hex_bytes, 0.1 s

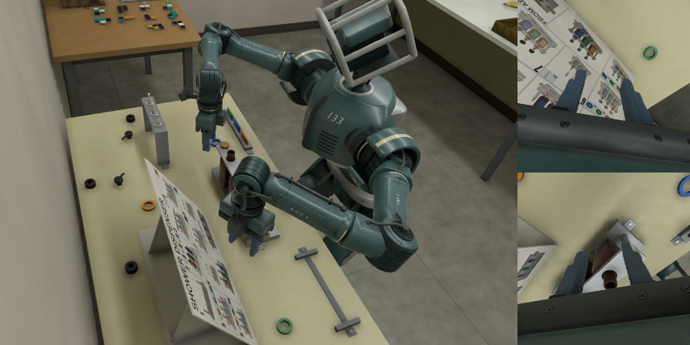R -73 821 973, 0 100 0, 21 0 98, 47. L 36 765 565, 0 100 0, 82 0 -58, 47. Base. Camera 995, 6 69 72, 100 -9 0

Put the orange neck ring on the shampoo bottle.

8B174E87D7FA807785926800800800800800800927800800800
